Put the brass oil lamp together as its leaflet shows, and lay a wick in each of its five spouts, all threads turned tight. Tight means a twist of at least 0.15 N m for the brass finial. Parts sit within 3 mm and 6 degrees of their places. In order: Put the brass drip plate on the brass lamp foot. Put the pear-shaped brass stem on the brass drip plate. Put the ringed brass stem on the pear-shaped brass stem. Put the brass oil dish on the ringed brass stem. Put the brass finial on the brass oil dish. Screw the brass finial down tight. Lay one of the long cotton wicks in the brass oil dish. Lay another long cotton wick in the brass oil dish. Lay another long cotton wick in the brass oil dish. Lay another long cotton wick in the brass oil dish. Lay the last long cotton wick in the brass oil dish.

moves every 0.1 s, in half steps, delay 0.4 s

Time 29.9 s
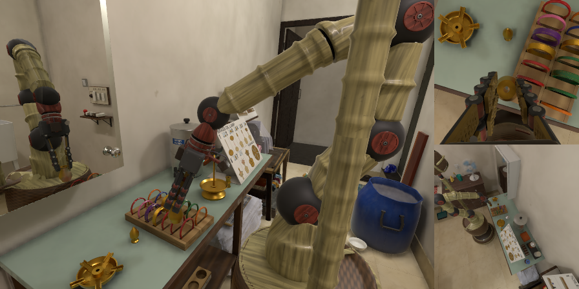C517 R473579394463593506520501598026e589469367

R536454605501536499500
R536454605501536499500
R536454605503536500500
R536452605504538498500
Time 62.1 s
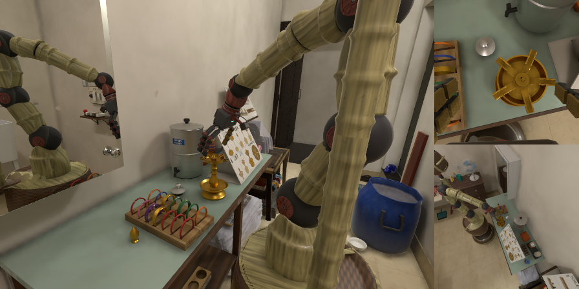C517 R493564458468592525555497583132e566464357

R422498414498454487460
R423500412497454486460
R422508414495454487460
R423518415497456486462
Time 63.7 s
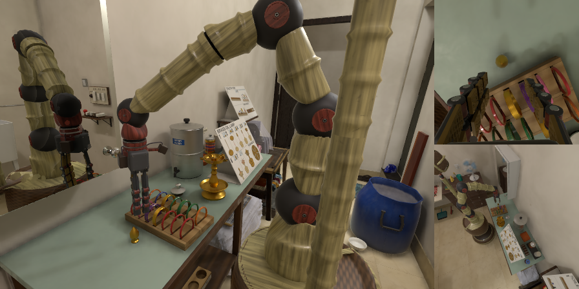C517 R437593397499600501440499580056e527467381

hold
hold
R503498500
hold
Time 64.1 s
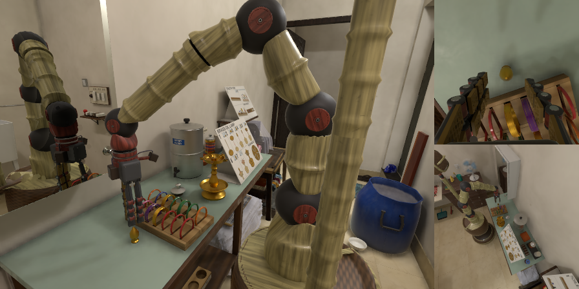C517 R436596395500600500436500576056e522468381

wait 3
R503496503
hold
R504496501
hold
hold
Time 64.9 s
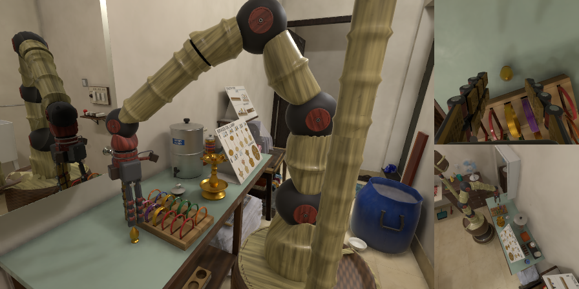C517 R436596395500600500436500577056e522468381

R503516500
R503536500e470506505
R503550500500498500500
R501548501
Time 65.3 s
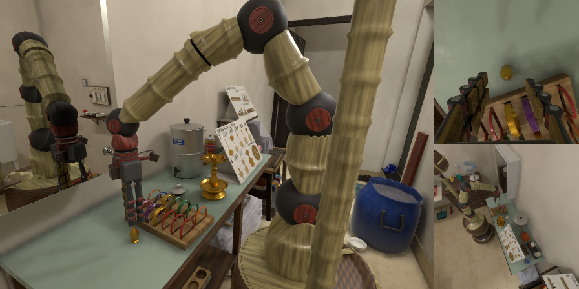C517 R436596395500600500436500577056e523468381

R504546501
R504542501
R503532500
R501522501
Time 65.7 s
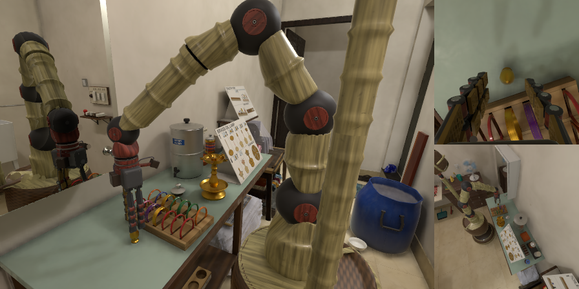C517 R436604395500600500435500576056e517470382

R503510500
R503502500
hold
hold
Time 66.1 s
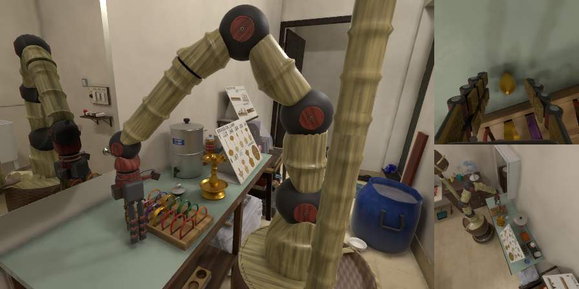C517 R436612395500600500435500576056e513472383

R501496501500500500461
hold
hold
hold
hold
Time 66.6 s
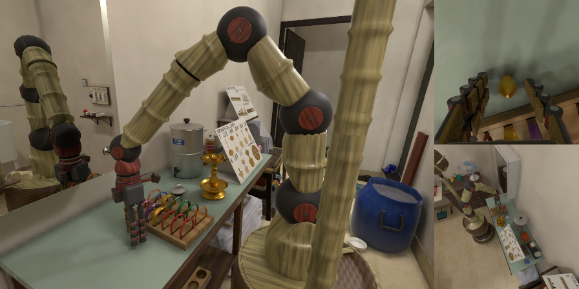C517 R436613395500600500435500576056e513473383

hold
hold
hold
hold
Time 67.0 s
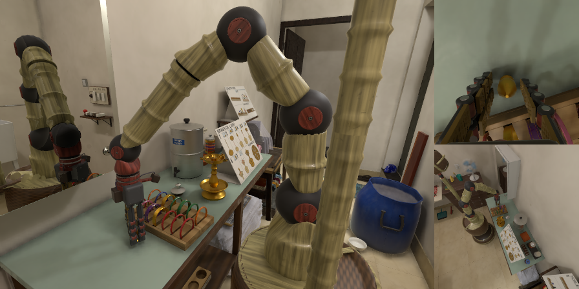C517 R436613395500600500435500576033e513473383

hold
hold
hold
hold
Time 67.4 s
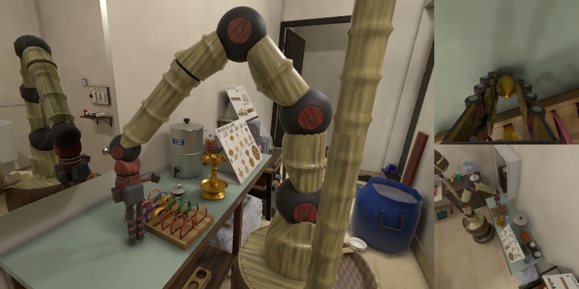C517 R436613395500600500435500576026e513473383

hold
R503472500
R504444501
R510416510499502501500
R521404522500506500500
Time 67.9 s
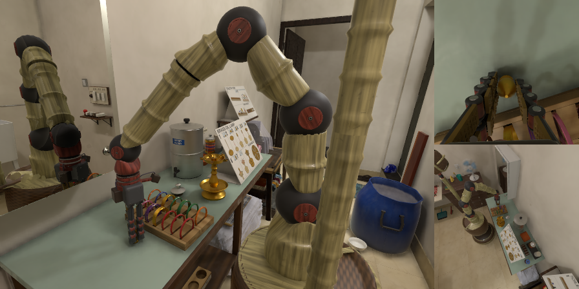C517 R436613395500600500435500576026e513473383

R530400536500514500500
R538404547499520499500
R546410554499524499500
R547412558501526499500
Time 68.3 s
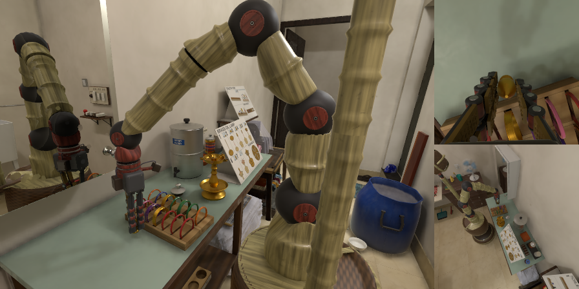C517 R439597398499600500437499578026e522468382

R549414559501528499500
R550414561501528499500
R553420563500526497500
R556426569501526499500
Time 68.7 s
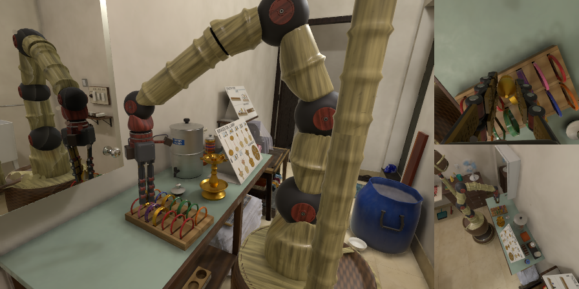C517 R446581407499600499449500586026e537463381

R561440576501526499500
R567454581501528499500
R571472585501528499500
R572484589503526497500
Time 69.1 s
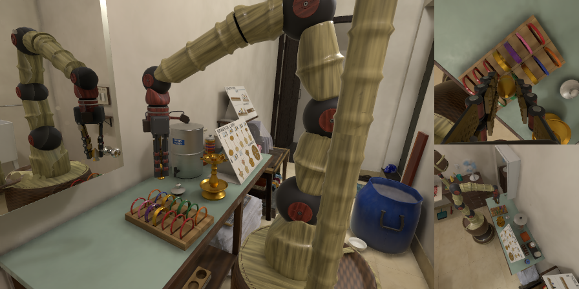C517 R458563422499600499469500595026e548461379

R572492589503526497500
R572496589503526497500
R574498588501528499500
R574498588501526499500
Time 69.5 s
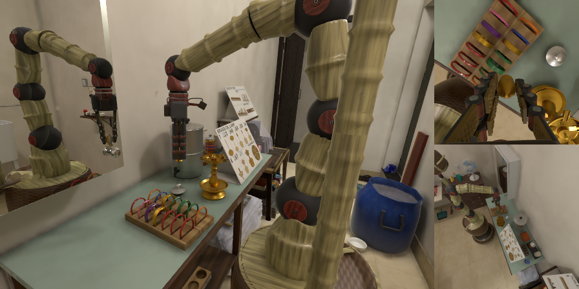C517 R470558437499600499485501599026e552460377

R568498583501524499500
R561498573503522497500
R549504559503516497500
R538508544
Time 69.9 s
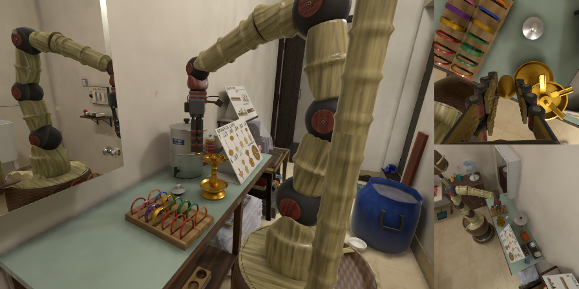C517 R487558457499600499506501600026e552460379

R528508532
R521506522
R512502511
hold
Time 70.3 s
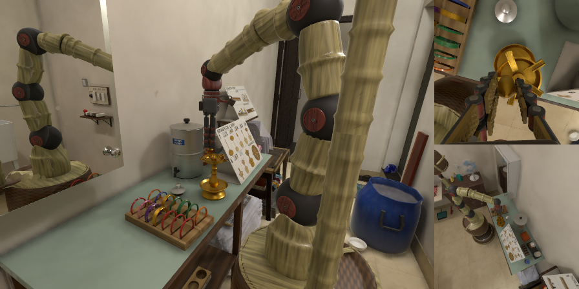C517 R495560467500600499515501599026e550461383

hold
R501498499
R501498499500502500500
hold
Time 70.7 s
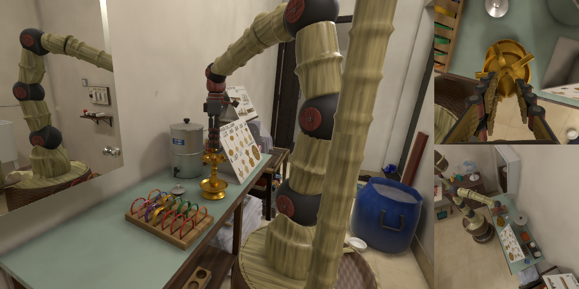C517 R498561471500600500515500599026e550461385

hold
hold
hold
R500496497
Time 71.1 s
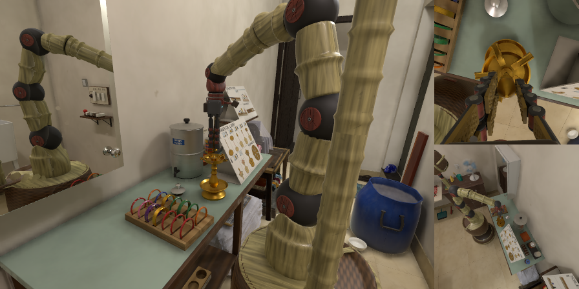C517 R498561471500600500516500599026e549461385

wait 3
R501498499
R501504499
R501508499
R501508499
R501506499
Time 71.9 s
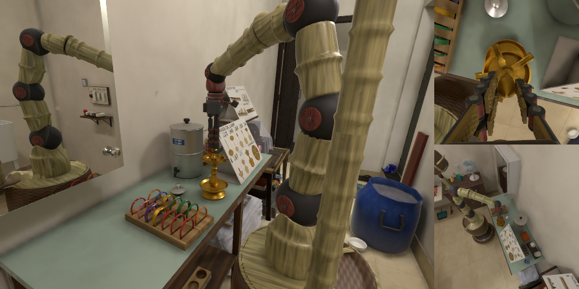C517 R497561470500600500516500599026e549461385

R503508497
R503508497
R501508499
R501506499
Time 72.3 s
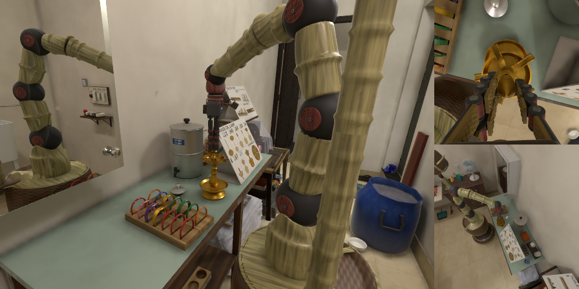C517 R497563471500600500516500599026e549461385

R501508499
R501508499
R501508499
R501504499501500501500
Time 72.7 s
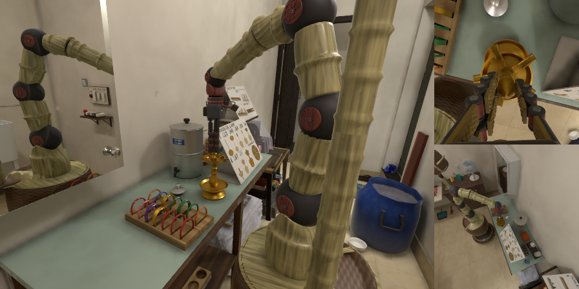C517 R497566470500600500516500599026e549461386

hold
hold
R501498499500542500500
R501498499500584500500
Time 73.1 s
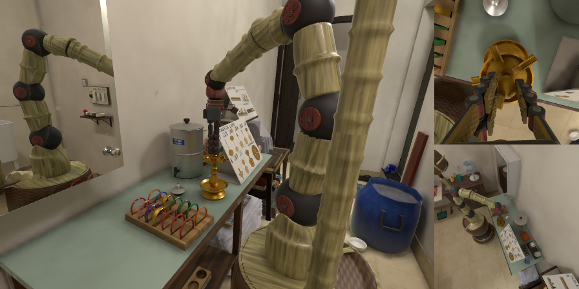C517 R497568470500600500516500599026e549462386

R501498499500604500500
R501498499500604500500
R501498499500606500500
R501498499501606501500
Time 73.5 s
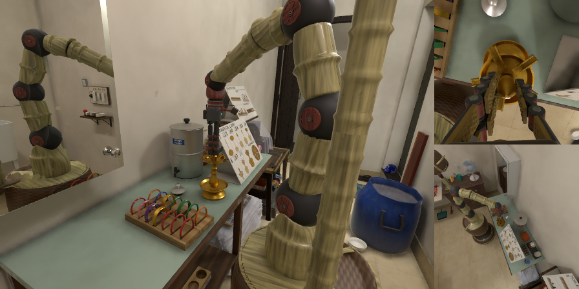C517 R497568470500600500543500590026e548462386

R501498499500606503500
R501498499500606503500
R501498499499606501500
R501498499500606503500
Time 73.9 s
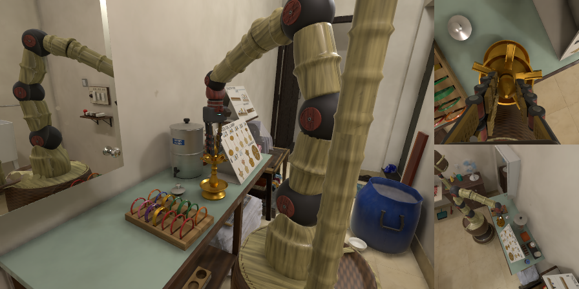C517 R497568470500600500593499536026e548462386

R501498499500606503500
R501498499500604503500
R501498499500604503500
R501498499500606503500
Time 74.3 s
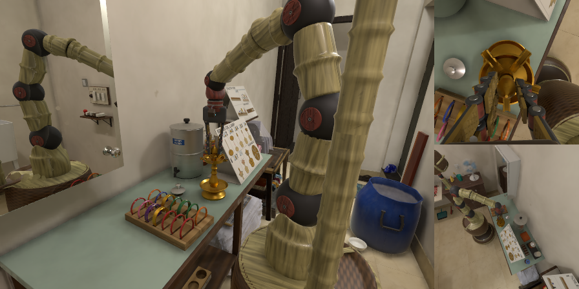C517 R497568470501600500592500461026e548462386

R501498499501606501500
R501498499501606501500
R501498499501606501500
R501498499501606501500
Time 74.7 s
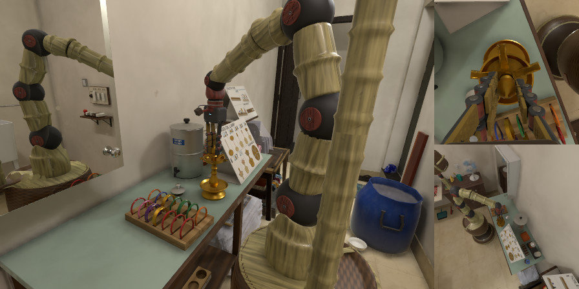C517 R497568470501600500549500413026e548462387

R501498499501606501500
R501498499501598501511
R501498499501564501500
hold
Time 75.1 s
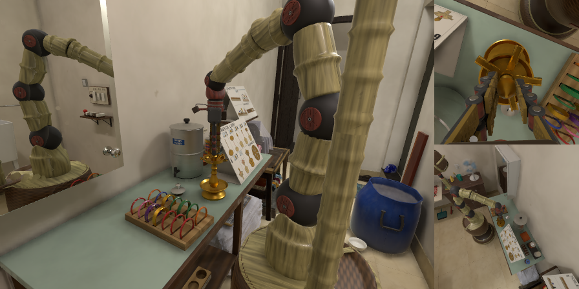C517 R497568470501600500475500403026e548462387

hold
hold
hold
R501496499500492500500
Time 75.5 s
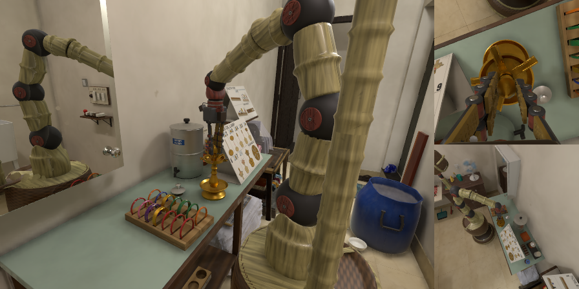C517 R497568470500600500427500432026e548462386

R501496499500454500500
R500498500500412500500
R501498499500390500500
R501498499500384500500
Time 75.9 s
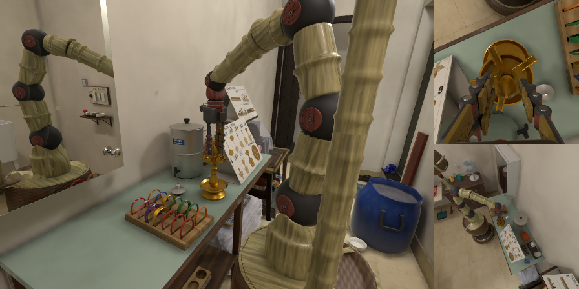C517 R497568470500600500427500431037e549462386

R501496499500384500500
R501496499503384500500
R501496499503384500500
R503496497500384500500
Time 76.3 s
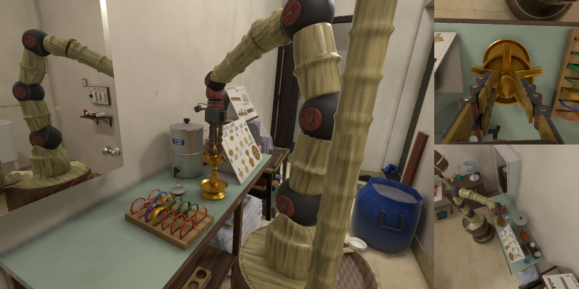C517 R497568470500600500481500402037e548462387

R501496499499384499500
R501498499500384500500
R501498499501384499500
R503498497501386499500
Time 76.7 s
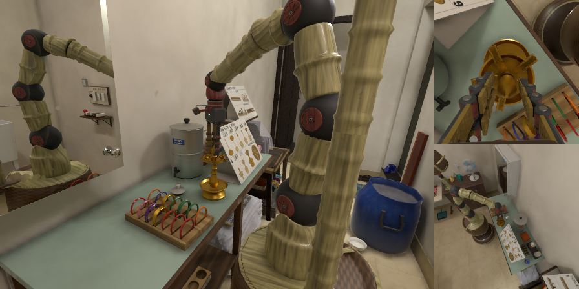C517 R497568470500600501560501420037e549462386

R501496499500386500500
R501498499500384500500
R503498500500384500500
R501498499501384499500
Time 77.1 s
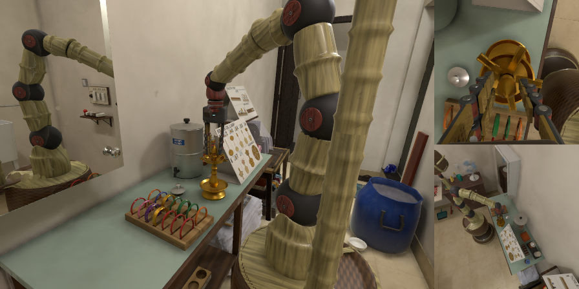C517 R497568470500600500600500491037e549462386

R501496499501384499500
R501496499500384500500
R501496499500386500500
R501498499500386500500
